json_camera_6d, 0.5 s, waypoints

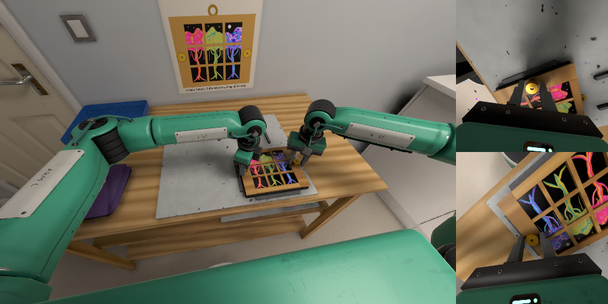R 259 35 635, -1 66 75, -96 -21 18, 33. L 60 58 614, -1 67 75, 39 -68 62, 33. Base. Head -10 49. Camera 555, 0 -66 -75
{"right": {"position": [0.259, 0.035, 0.635], "rotation": [-0.279, 0.717, -0.639, -0.960, -0.212, 0.182], "gripper": 0.033}, "left": {"position": [0.060, 0.058, 0.614], "rotation": [-0.919, -0.299, 0.256, 0.393, -0.683, 0.616], "gripper": 0.033}, "base": [0.000, 0.000, 0.000], "head": [-0.168, 0.850]}

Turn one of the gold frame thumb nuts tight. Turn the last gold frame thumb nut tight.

{"right": {"position": [0.259, 0.035, 0.635], "rotation": [-0.280, 0.715, -0.640, -0.960, -0.213, 0.181], "gripper": 0.011}, "left": {"position": [0.061, 0.058, 0.614], "rotation": [-0.919, -0.300, 0.257, 0.395, -0.681, 0.617], "gripper": 0.015}, "base": [0.000, 0.000, 0.000], "head": [-0.171, 0.851]}
